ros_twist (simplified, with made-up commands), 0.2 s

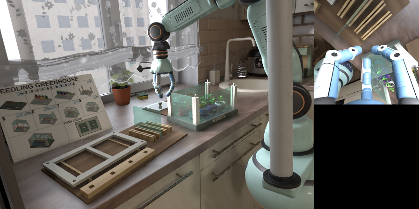R 410 168 182, 0 1 -100, 43 -90 -1, 24, tips 0 -20 147, 17 10 147, -17 10 147. Base. Camera -236 773 397, 72 -63 -28, -67 -74 -7

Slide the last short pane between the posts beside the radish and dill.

twist: {linear: {x: 0.064, y: 0.171, z: -0.043}, angular: {x: -0.04, y: 0.02, z: -0.69}}
gripper: {position: 0.023}
thumb: {thumb_x: 0.000, thumb_y: 0.000, thumb_z: 0.000}
index: {index_x: 0.000, index_y: 0.000, index_z: 0.000}
middle: {middle_x: 0.000, middle_y: 0.000, middle_z: 0.000}
cmd_vel: {linear: {x: 0.000, y: 0.000}, angular: {z: 0.00}}
